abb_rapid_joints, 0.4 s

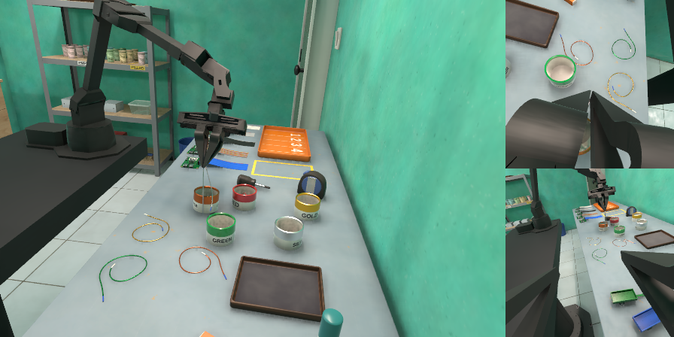R joints -2 -15 143 81 74 49, 307 -283 221, 14 95 -29, 99 -12 9, 66. L joints 18 23 90 42 64 87, 477 205 138, -4 -62 -79, -100 6 1, 2. Camera 624 -410 407, -6 91 -40, 99 10 7
T_ROB_R: MoveAbsJ [-1.5,-14.7,142.7,80.7,74.2,49.0], vmax, fine, tool0;
T_ROB_R: g_MoveTo 66.0;
T_ROB_L: MoveAbsJ [18.1,22.8,89.8,42.0,63.9,87.0], vmax, fine, tool0;
T_ROB_L: g_MoveTo 1.6;

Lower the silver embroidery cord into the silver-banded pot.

T_ROB_L: MoveAbsJ [18.9,15.6,92.1,43.3,63.6,94.0], vmax, fine, tool0;
T_ROB_L: g_MoveTo 1.5;
